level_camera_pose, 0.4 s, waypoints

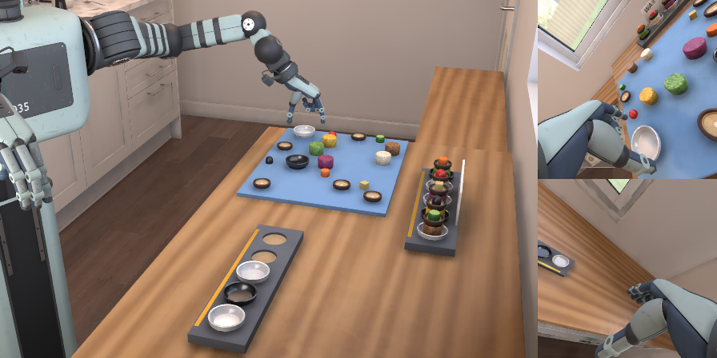R -307 354 719, 0 100 0, 74 0 -67, 81, tips 13 -10 103, 18 89 104, 3 90 105, -11 90 102. L 95 581 1556, 0 100 0, -100 0 6, 50, tips 13 3 105, 12 -81 105, 5 -37 62, -8 -34 55. Base. Camera 639, 0 43 90, 100 0 0
R423588430500600500574500433081t500500500i500500500m500500500r500500500 L524645639500600500400500506050t500500500i500500500m500500500r500500500 B500500500

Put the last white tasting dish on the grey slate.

L524647641500600500400500506050r500500499
